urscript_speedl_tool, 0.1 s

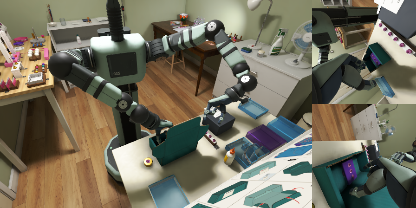R 48 575 464, 24 93 -26, 76 -1 65, 44, tips 12 0 104, 13 78 105, 5 37 62, -8 34 55. L 242 500 503, -29 68 -67, 81 -20 -55, 31, tips 13 -9 104, 13 -69 105, 5 -37 62, -8 -34 55. Base. Camera 670, 0 63 77, 100 0 0

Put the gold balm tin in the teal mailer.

speedl(in_tool([0.024, -0.107, -0.054, -0.24, -0.02, -0.60]), a=5) # right
rq_move(114) # right
set_thumb([0.000, 0.000, 0.000]) # right
set_index([0.000, 0.000, 0.000]) # right
set_middle([0.000, 0.000, 0.000]) # right
set_ring([0.000, 0.000, 0.000]) # right
speedl(in_tool([0.000, 0.000, 0.000, 0.00, 0.00, 0.00]), a=5) # left
rq_move(157) # left
set_thumb([0.000, 0.000, 0.000]) # left
set_index([0.000, 0.000, 0.000]) # left
set_middle([0.000, 0.000, 0.000]) # left
set_ring([0.000, 0.000, 0.000]) # left
set_base([0.000, 0.000, 0.00])
